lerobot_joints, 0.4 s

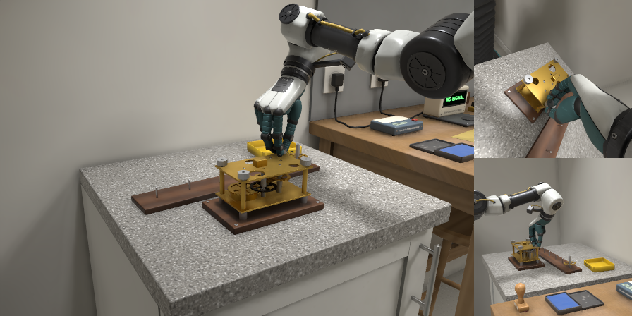R joints 48 36 50 62 -105 -90, 506 -447 974, 1 0 -100, 23 97 0, 10, tips 16 34 124, 24 61 126, 6 57 125, -10 42 56, -22 42 51. Torso joints 440. Base. Camera 198 306 1227, 45 -83 -32, -88 -48 0
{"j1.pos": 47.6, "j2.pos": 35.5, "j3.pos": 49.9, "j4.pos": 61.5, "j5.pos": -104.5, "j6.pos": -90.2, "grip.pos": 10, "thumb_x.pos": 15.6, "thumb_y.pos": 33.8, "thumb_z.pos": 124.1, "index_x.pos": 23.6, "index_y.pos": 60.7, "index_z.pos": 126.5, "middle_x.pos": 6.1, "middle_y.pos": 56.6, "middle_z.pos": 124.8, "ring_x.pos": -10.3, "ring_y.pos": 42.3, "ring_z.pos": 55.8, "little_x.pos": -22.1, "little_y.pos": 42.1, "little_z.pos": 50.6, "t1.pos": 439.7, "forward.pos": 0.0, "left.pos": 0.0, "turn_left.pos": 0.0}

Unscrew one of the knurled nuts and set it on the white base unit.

{"j1.pos": 36.5, "j2.pos": 39.8, "j3.pos": 65.5, "j4.pos": 68.0, "j5.pos": -95.5, "j6.pos": -69.5, "grip.pos": 18, "thumb_x.pos": 15.3, "thumb_y.pos": 28.8, "thumb_z.pos": 124.4, "index_x.pos": 23.4, "index_y.pos": 64.9, "index_z.pos": 126.5, "middle_x.pos": 6.1, "middle_y.pos": 61.1, "middle_z.pos": 125.1, "ring_x.pos": -10.6, "ring_y.pos": 42.5, "ring_z.pos": 55.7, "little_x.pos": -21.4, "little_y.pos": 41.2, "little_z.pos": 51.2, "t1.pos": 439.6, "forward.pos": 0.0, "left.pos": -0.1, "turn_left.pos": 0.0}
